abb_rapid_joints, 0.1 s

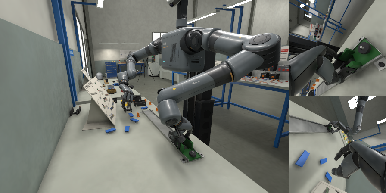R joints 48 62 -79 125 72 -19 -50, 436 13 125, 39 34 -86, -33 92 21, 14, tips 17 25 124, 25 67 125, 6 44 75, -13 40 66. L joints -7 80 -28 115 108 -87 -159, 249 329 43, 1 -46 -89, 98 17 -8, 32, tips 14 -14 123, 27 -81 125, 6 -45 63, -14 -43 57. Torso joints 788. Base. Camera 580 837 410, -30 -91 -27, -95 32 -3
T_ROB_R: MoveAbsJ [48.2,61.6,-79.4,125.3,72.3,-18.5,-50.0], vmax, fine, tool0;
T_ROB_R: g_MoveTo 13.9;
T_ROB_R: Set_thumb [16.5,25.1,123.9];
T_ROB_R: Set_index [25.3,66.9,124.9];
T_ROB_R: Set_middle [5.6,44.0,74.9];
T_ROB_R: Set_ring [-13.1,40.1,66.3];
T_ROB_L: MoveAbsJ [-7.1,79.8,-28.0,115.3,108.5,-86.9,-159.3], vmax, fine, tool0;
T_ROB_L: g_MoveTo 32.4;
T_ROB_L: Set_thumb [14.5,-14.0,123.3];
T_ROB_L: Set_index [26.7,-81.0,125.0];
T_ROB_L: Set_middle [5.6,-44.7,63.2];
T_ROB_L: Set_ring [-13.6,-43.1,56.7];
Set_torso [787.8];
Set_base [0.0,0.0,0.0];

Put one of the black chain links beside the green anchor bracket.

T_ROB_R: MoveAbsJ [48.3,61.5,-79.4,125.2,72.5,-18.6,-50.0], vmax, fine, tool0;
T_ROB_R: g_MoveTo 13.8;
T_ROB_R: Set_thumb [16.6,25.1,124.0];
T_ROB_R: Set_index [25.4,67.0,124.9];
T_ROB_R: Set_middle [5.6,44.1,75.0];
T_ROB_R: Set_ring [-13.3,40.1,66.0];
T_ROB_L: MoveAbsJ [-6.9,79.6,-28.1,115.0,108.3,-87.0,-159.5], vmax, fine, tool0;
T_ROB_L: g_MoveTo 17.2;
T_ROB_L: Set_thumb [19.0,-36.5,119.5];
T_ROB_L: Set_index [24.6,-51.4,118.0];
T_ROB_L: Set_middle [5.6,-44.8,63.1];
T_ROB_L: Set_ring [-13.5,-43.2,56.7];
Set_base [-0.1,0.0,0.0];
